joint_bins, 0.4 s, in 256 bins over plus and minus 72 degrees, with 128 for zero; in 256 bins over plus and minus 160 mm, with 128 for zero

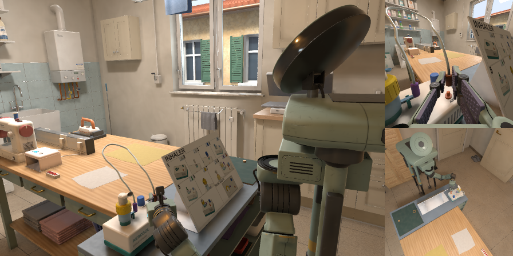R joints -101 34 62 134 75 69 32, 627 67 944, 66 -75 -8, -75 -66 0, 14. Torso joints 574. Base. Camera 175 740 1382, 40 -89 -24, -92 -40 -3

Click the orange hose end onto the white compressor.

126 125 130 128 129 130 130 0 128 128 128 128
